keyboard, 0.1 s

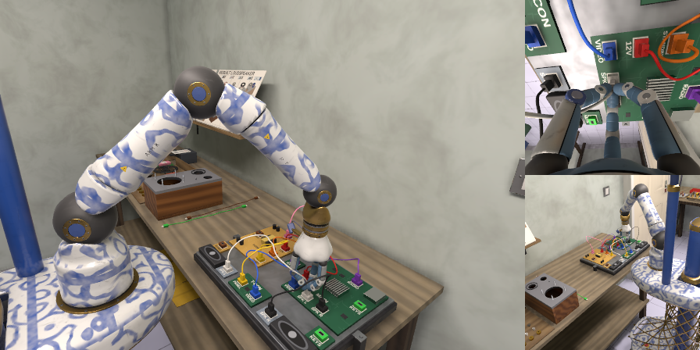R 128 497 609, -2 100 -1, 100 2 1, 0, tips 0 -10 147, 8 5 147, -4 3 144. Base. Camera 588, 1 33 95, 100 -2 0

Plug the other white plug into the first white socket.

> e6 x1
